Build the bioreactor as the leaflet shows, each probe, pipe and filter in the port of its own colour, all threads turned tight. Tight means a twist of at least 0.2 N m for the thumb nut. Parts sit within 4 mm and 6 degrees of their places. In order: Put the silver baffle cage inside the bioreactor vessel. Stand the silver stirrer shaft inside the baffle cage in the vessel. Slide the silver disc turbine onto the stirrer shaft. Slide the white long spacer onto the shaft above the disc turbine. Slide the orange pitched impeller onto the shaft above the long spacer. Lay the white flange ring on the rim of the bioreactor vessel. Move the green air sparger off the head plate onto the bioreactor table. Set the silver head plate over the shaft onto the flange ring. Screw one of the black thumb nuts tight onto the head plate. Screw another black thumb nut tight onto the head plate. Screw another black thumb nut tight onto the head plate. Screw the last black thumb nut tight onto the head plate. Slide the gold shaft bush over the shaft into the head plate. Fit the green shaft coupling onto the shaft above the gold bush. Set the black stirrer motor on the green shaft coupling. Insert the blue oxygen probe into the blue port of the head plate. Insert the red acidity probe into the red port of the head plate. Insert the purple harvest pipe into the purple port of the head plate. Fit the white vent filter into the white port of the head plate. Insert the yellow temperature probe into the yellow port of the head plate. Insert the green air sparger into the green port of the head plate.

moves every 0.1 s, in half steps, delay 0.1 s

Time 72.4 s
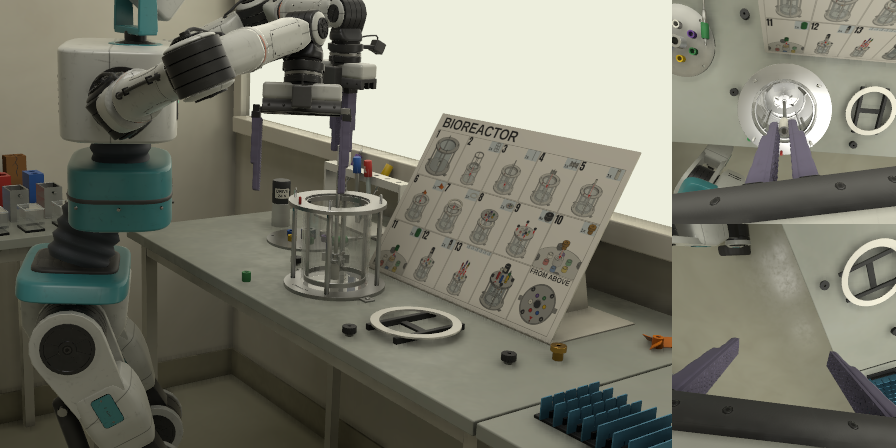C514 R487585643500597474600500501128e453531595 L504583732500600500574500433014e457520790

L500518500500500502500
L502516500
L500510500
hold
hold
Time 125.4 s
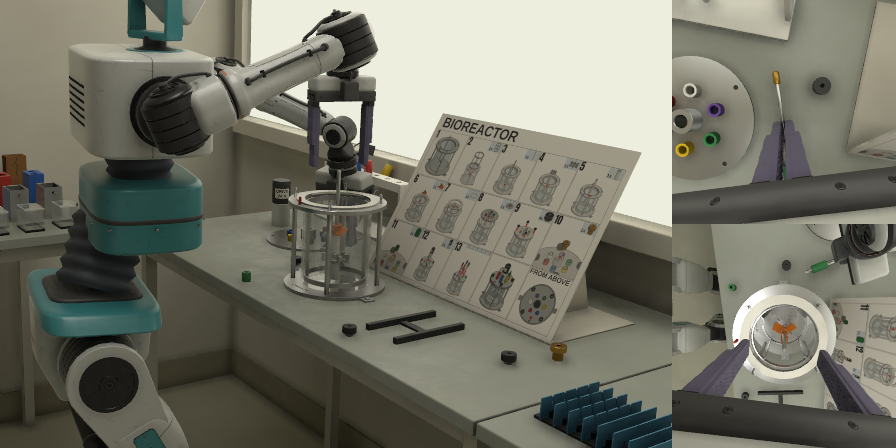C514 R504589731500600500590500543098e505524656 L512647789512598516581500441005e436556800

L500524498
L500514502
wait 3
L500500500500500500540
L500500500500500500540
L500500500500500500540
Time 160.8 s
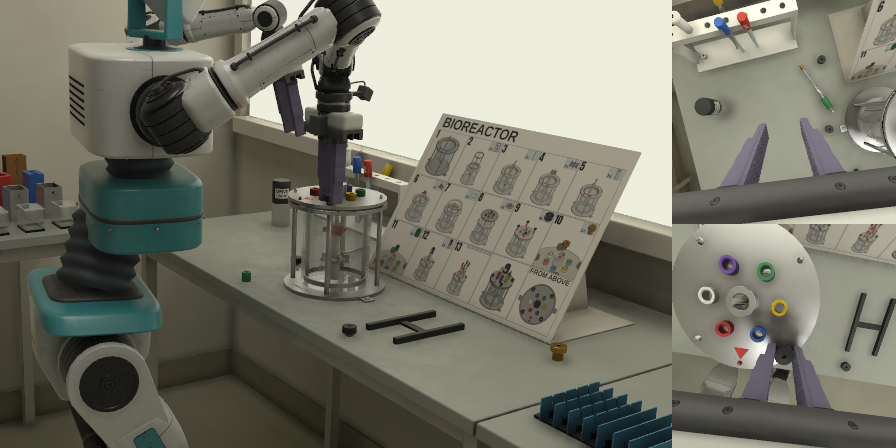C514 R500603710500600501550500414025e504511638 L479585801523597512548500412047e392535811

R500500498500614500500e468466517
R500500498500614500500
R500502498500616500500
R500502498500616500500
R500500498500608500500
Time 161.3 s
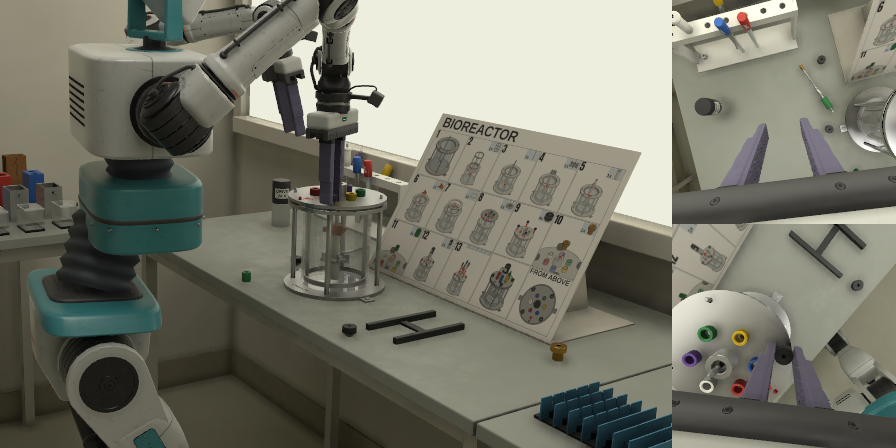C514 R500603710501600500445500416025e496502642 L479585801523597512548500412047e392535811

R500500498500566500500
R500500500498522500500
hold
hold
R500500498500500500510
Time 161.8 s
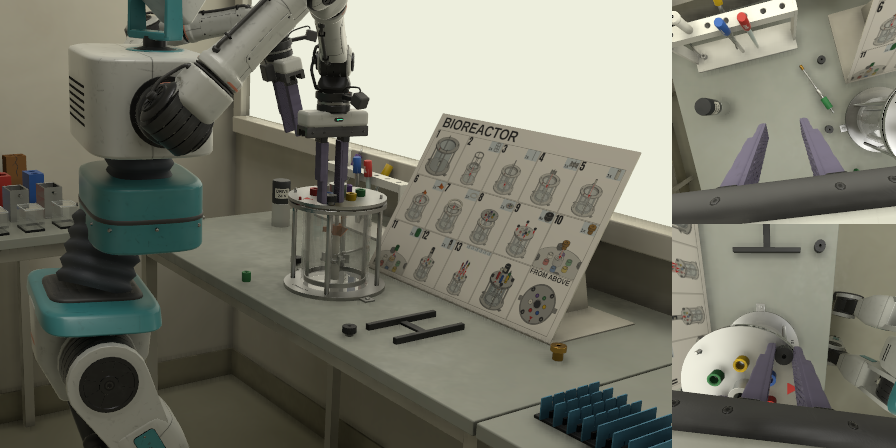C514 R500603710500600500411500454025e491498645 L479585800523597512548500412047e392535811

R500500498500500500508
hold
hold
R500500500
hold
R500500502500492500500
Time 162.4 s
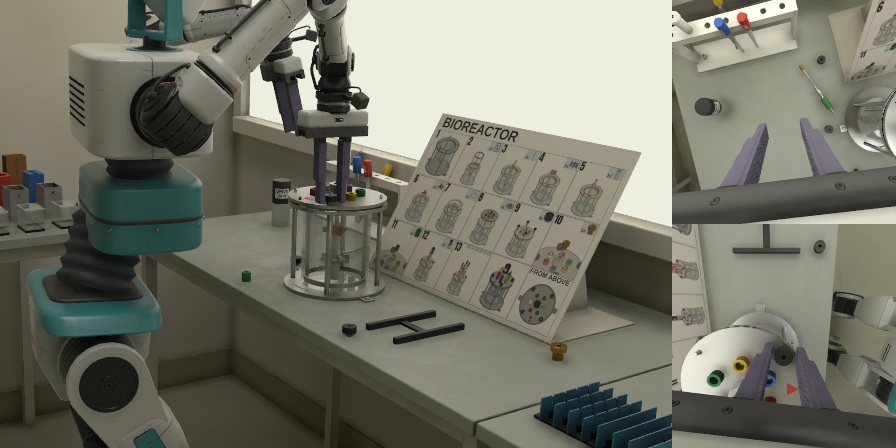C514 R500603709501600500411500455033e491498645 L479585800523597512548500412047e392535811

R500500502500456500500
R500500500500418500500
R500502500500396500500
R500502500500386500500
R500500500500384500500e530528485
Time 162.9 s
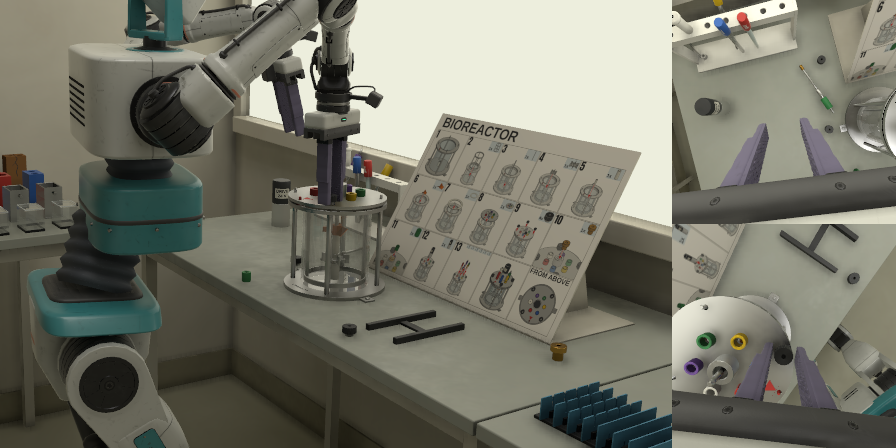C514 R500604710501600500457500410033e496503642 L479585800523597512548500412047e392535811

R500500500500384500500
R500500500500384500500
R500500500500386500500
R500500500500386500500
R500500500500384500500e519528492
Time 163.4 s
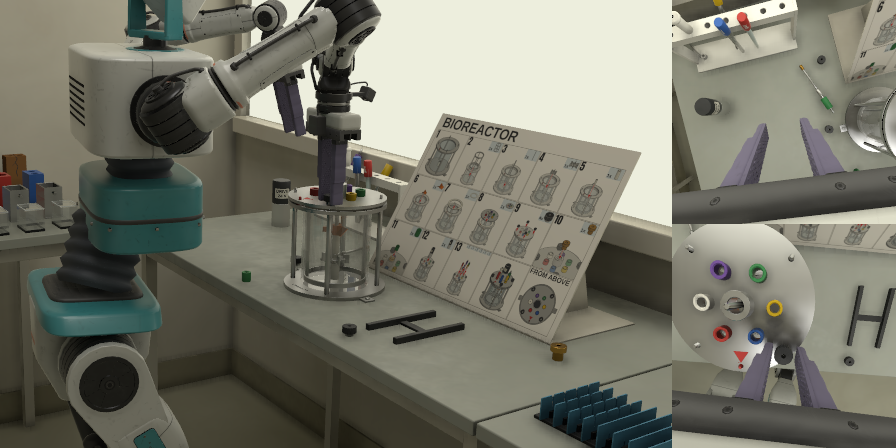C514 R500604710500600500561500421033e504512638 L479585800523597512548500412047e392535811

R500500500500384500500
R500500500500384500500
R500500500500384500500
R500500500500384500500e512526497
R500500500500384500500
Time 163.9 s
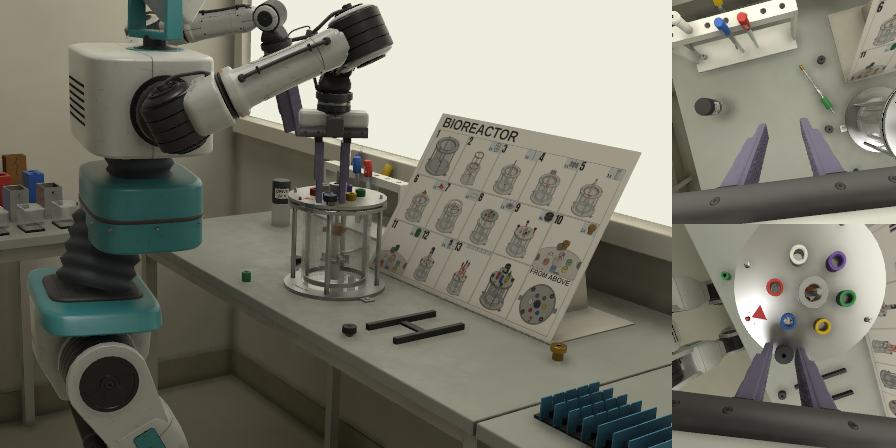C514 R500603710500600501598500520033e510520636 L479585800523597512548500412047e392535811

R500500500500386500500
R500502500500386500500e510522501
R498502500498384500500
R500500500498384500500
R500500500500384500500
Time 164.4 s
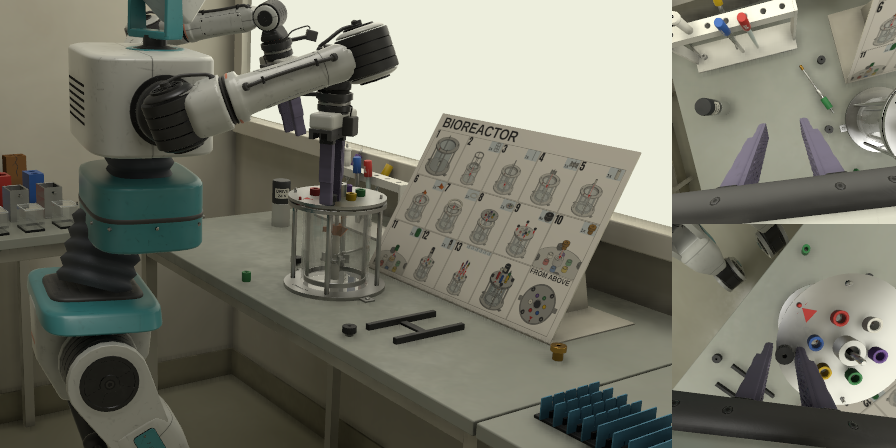C514 R500604709500600500526500596033e513527636 L479584800523597512548500412047e392535811

R500500500500384500500e506518501
R500500500500384500500
R500500500500384500500
R500502500498392500500
R500500500498434500500e500504504
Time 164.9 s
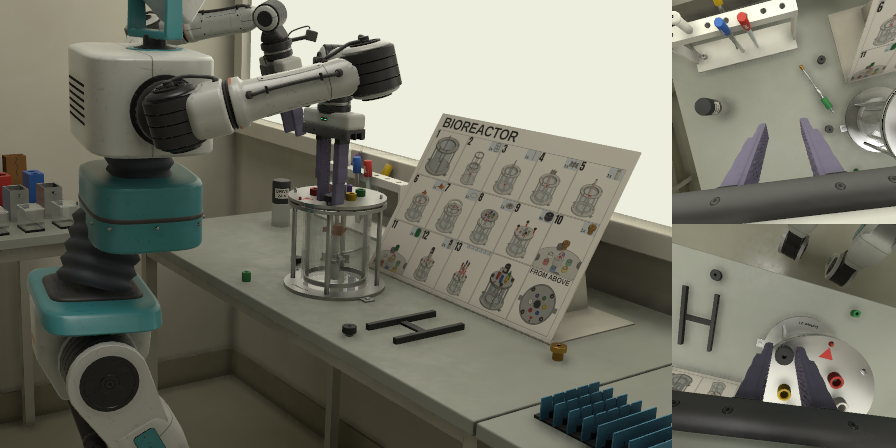C514 R500604709500600500426500567033e515533636 L479585800523597512548500412047e392535811

R500500500500478500500
hold
R500500500500500500500
hold
R500500500500500500467
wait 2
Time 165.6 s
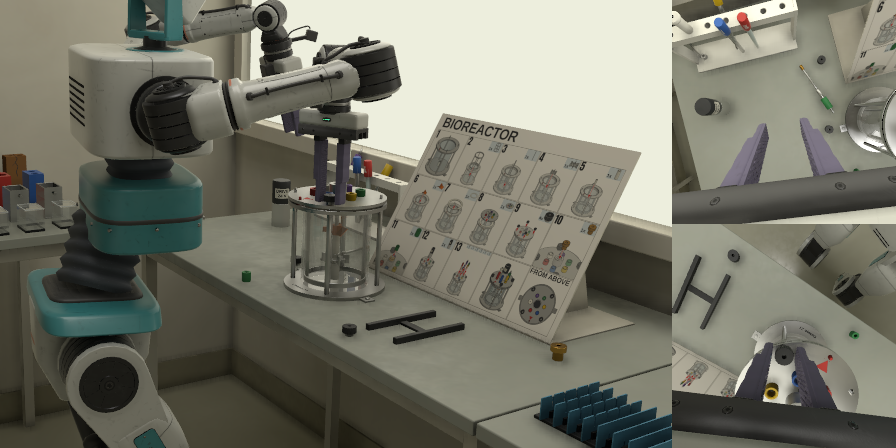C514 R500604710500600499414500551033e515534636 L479585801523597512548500412047e392535811

hold
hold
hold
R500500500500508500500
R500500500500542500500
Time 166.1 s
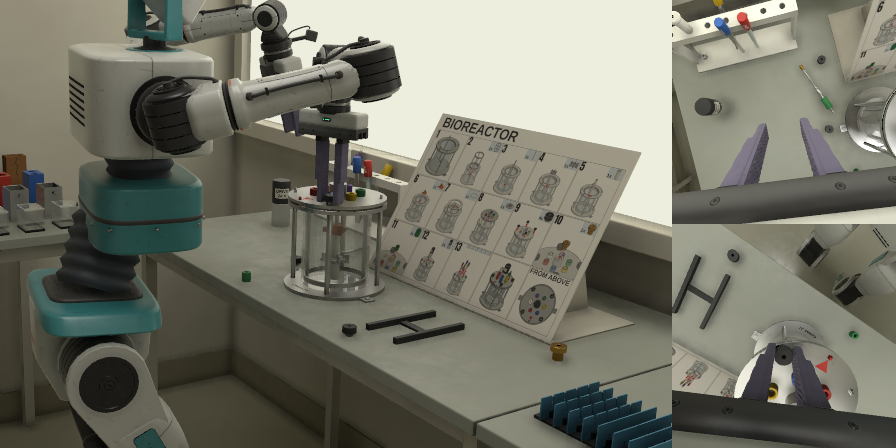C514 R500604710500600499415500552025e515534636 L479585800523597512548500412047e392535811

R500500500500582500500
R500500500500604500500
R500500500500612500500e494478499
R500500500500616500500
R500500500500616500500
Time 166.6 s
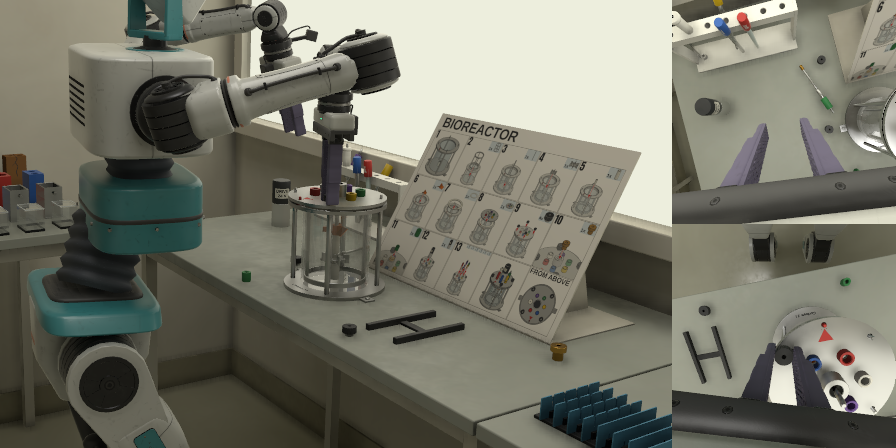C514 R500604710499600500483500599025e514531636 L479584800523597512548500412047e392535811

R502500498500616500500e492476499
R500500498500616500500
R500500498500616500500
R500498498500616500500e488474501
R500498498500616500500
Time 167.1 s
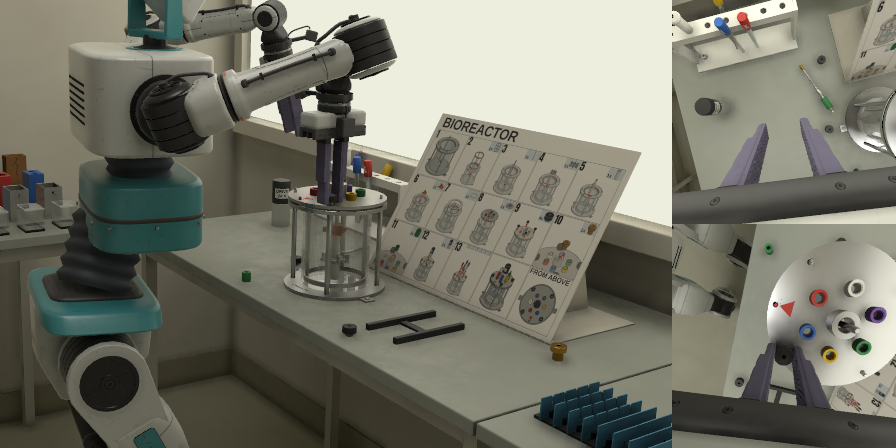C514 R500604710499600501581500559025e512525636 L479585801523597512548500412047e392535811

R500498498500616500500
R500498498500616500500e483468504
R500498498500616500500
R500498498500616500500
R500498498500616500500
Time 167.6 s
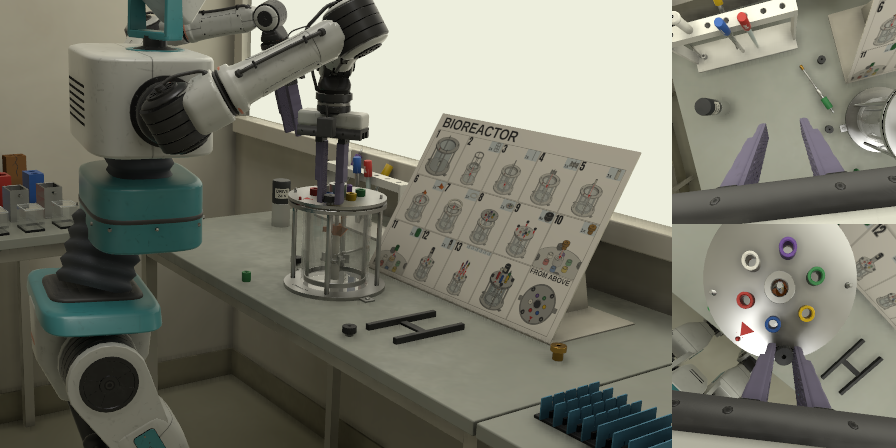C514 R500604710500600501589500454025e508517637 L479585801523597512548500412047e392535811

R500498498500616500500e477466510
R500498498500616500500
R498498498500616500500
R498498498500616500500
R498498498500616500500e466462516
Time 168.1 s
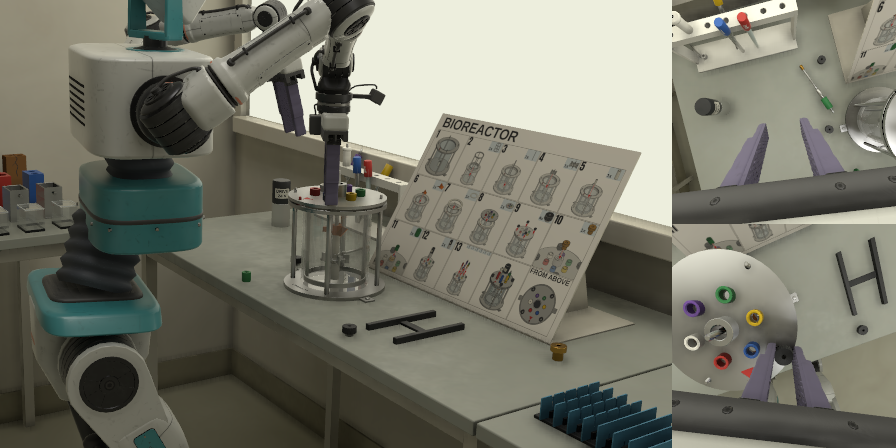C514 R500604710501600500498500400025e502509640 L479585801523597512548500412047e392535811

R498498498500614500500
R498498498500614500500
R500498500500608500500
R500498500500568500500
hold
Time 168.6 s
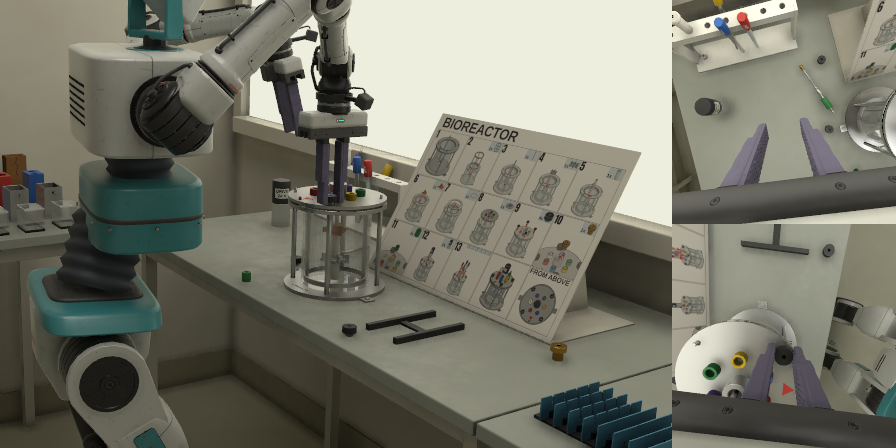C514 R500604710500600500413500450025e493500644 L479585800523597512548500412047e392535811

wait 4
R500496500
hold
hold
R500496500500500500510
R500496500500500500508
hold
hold
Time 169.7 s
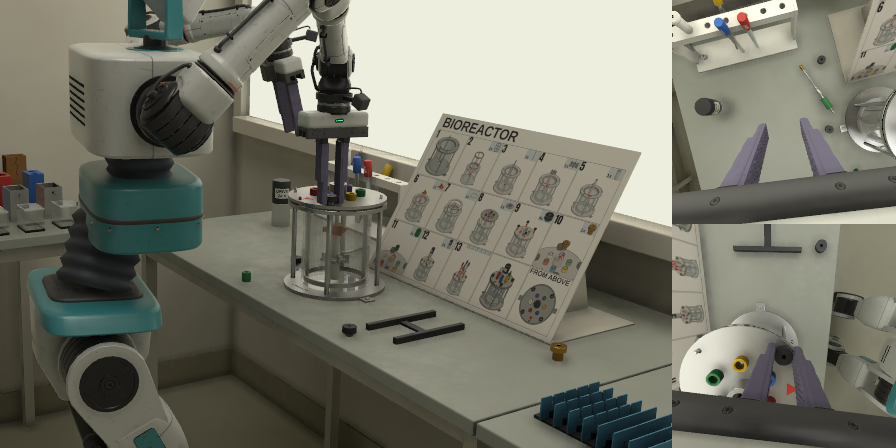C514 R500604710500600500412500453028e492499645 L479585801523597512548500412047e392535811

hold
hold
R500500500500488500500
R500500500500466500500
R500502500500436500500
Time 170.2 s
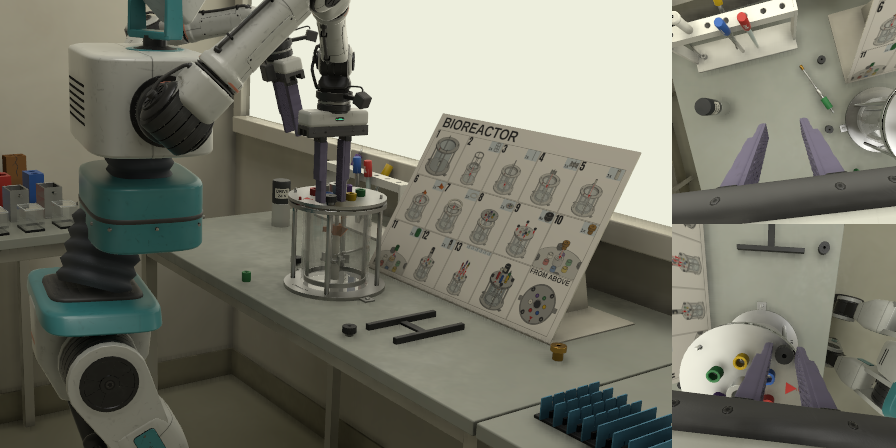C514 R500603710500600500415500447033e492499645 L479585800523597512548500412047e392535811

R498502500500408500500
R500500498500390500500
R500500500500384500500
R500500500500386500500
R500500500500386498500
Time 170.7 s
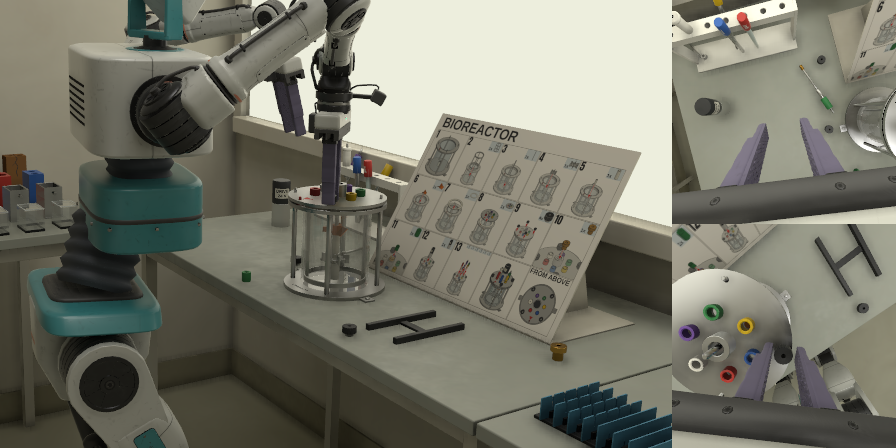C514 R500603710500600500493500400033e500506640 L479585800523597512548500412047e392535811

R500500500500384500500e521526490
R500500500500384500500
R500500502500386500500
R498502500500386500500
R500500500500384500500
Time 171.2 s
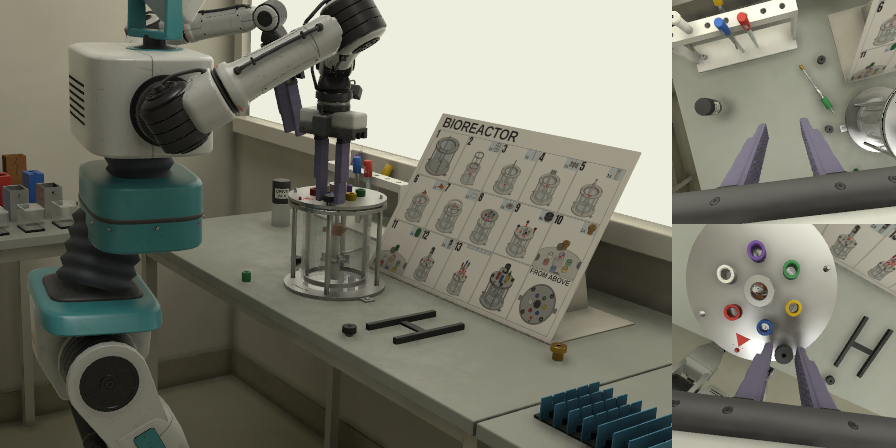C514 R500603710500600501586500449033e507515637 L479585800523597512548500412047e392535811

R500500500500384500500e513526495
R500500500500386500500
R500500500500386500500
R500500500500384500500
R500500500500384500500e508518501
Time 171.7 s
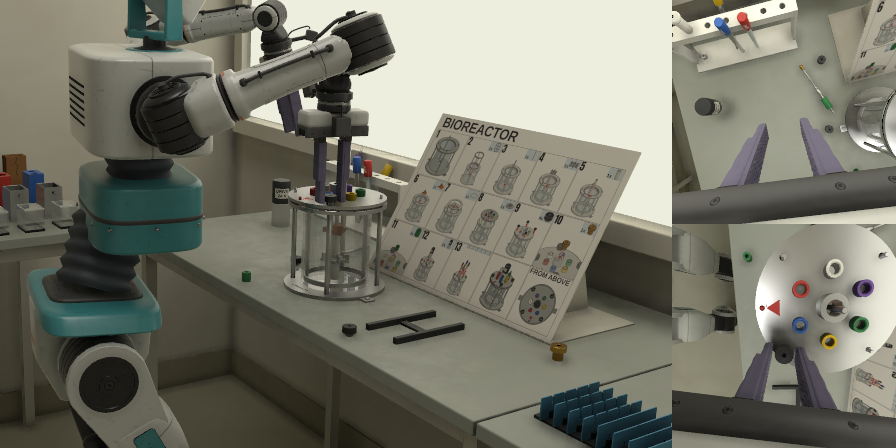C514 R500603710500600501584500554033e511523636 L479585801523597512548500412047e392535811

R500500500498386500500
R500500500498386500500
R498502500500384500500
R500500500500384500500
R500500500500384500500e506518501
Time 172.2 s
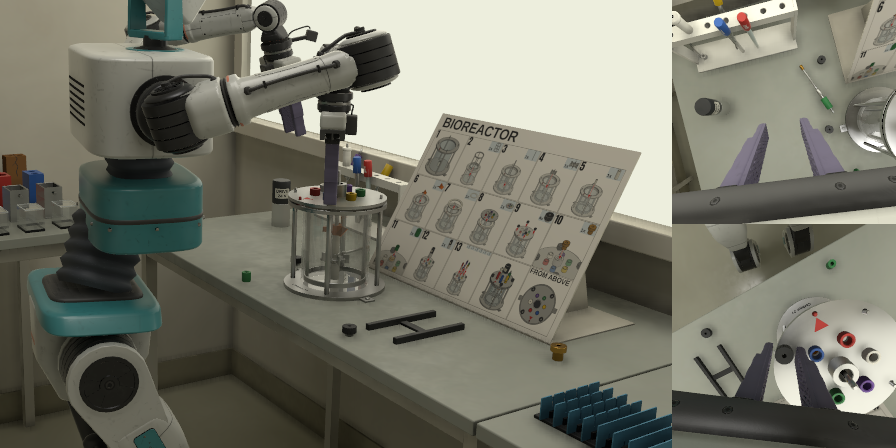C514 R500603710500600500490500599033e514530636 L479585800523597512548500412047e392535811

R500500500500384500500
R500500500498384500500
R500500500498386500500e504514502
R500500500500412500500
R500500500500458500500
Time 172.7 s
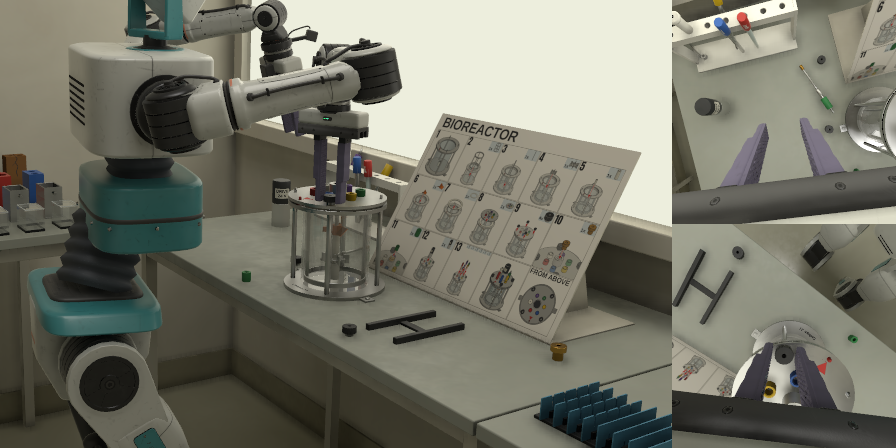C514 R500603710500600499408500539033e515535636 L479585801523597512548500412047e392535811

hold
hold
R500500500500500500500
hold
R500500500500500500467
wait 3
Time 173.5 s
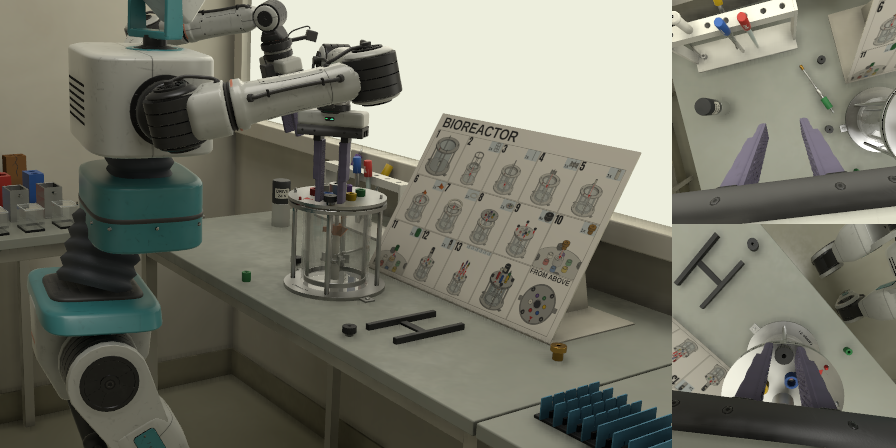C514 R500603710500600499404500528033e515535636 L479585800523597512548500412047e392535811

hold
hold
R500500500500512500500
R500500500500534500500
R500500500500562500500
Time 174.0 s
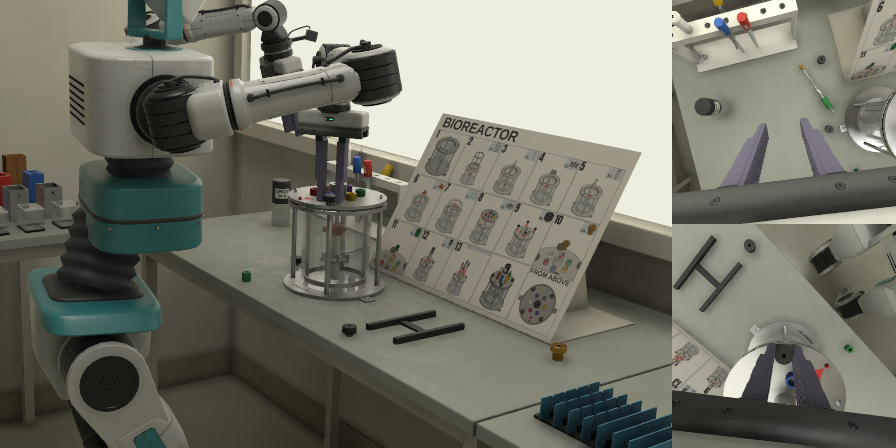C514 R500603710500600499406500535025e515535636 L479585800523597512548500412047e392535811

R500500500500590500500e494480499
R500500500500608500500
R500500500500612500500
R500500500500612500500
R500500500500612500500
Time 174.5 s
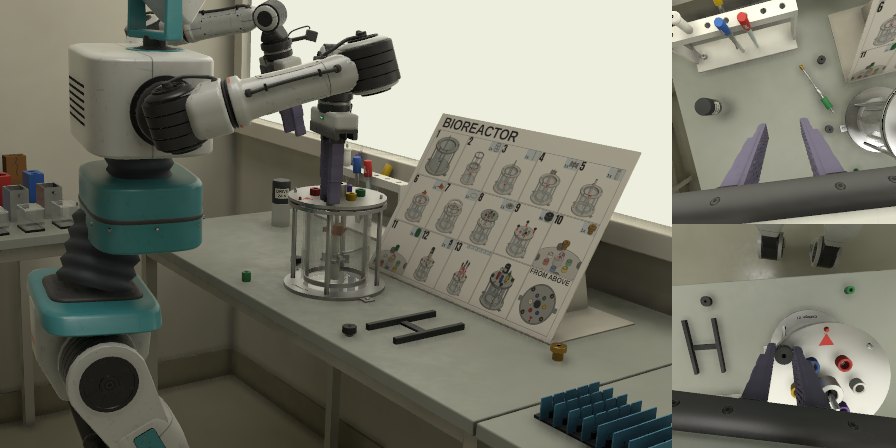C514 R500603710499600500471500596025e514531636 L479585801523597512548500412047e392535811

R500500500500612500500e492476499
R500500498500612500500
R500500498500612500500
R500502498500612500500
R500502498500612500500e490476503
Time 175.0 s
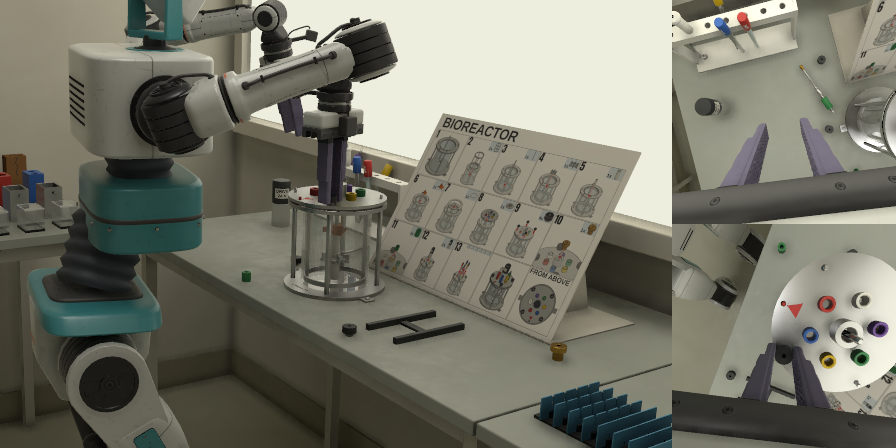C514 R500603710499600501570500571025e512526636 L479585801523597512548500412047e392535811

R500502498500612500500
R500502498500612500500
R500502498500612500500e485470504
R500502498500612500500
R500502498500612500500
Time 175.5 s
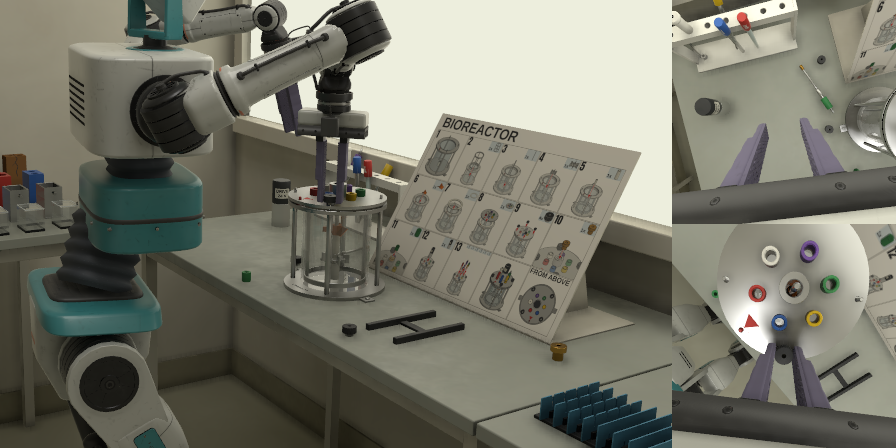C514 R500603710500600501596500472025e509519636 L479585800523597512548500412047e392535811

R500502498500612500500
R500502498500612500500e477468510
R500502498500612500500
R500502498500612500500
R500502498500612500500
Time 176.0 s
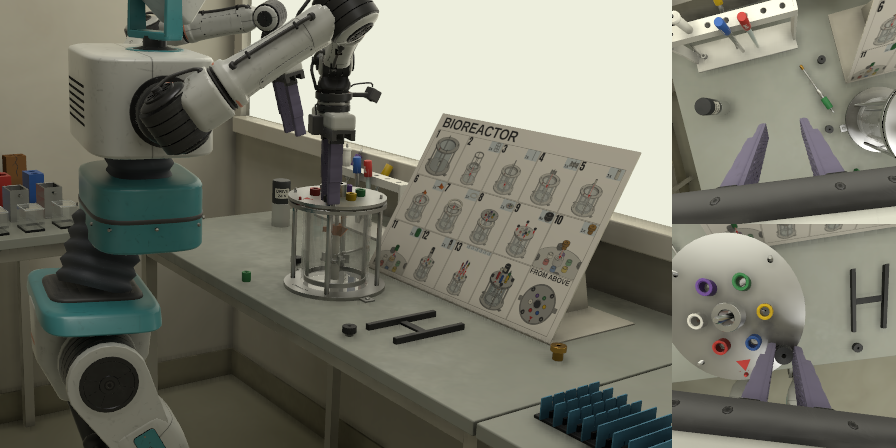C514 R500603710501600501523501403025e504511638 L479585801523597512548500412047e392535811

R500500498498614500500
R502500498500614500500e466464518
R502500498500614500500
R500500500500588500500
R498500500500542500500
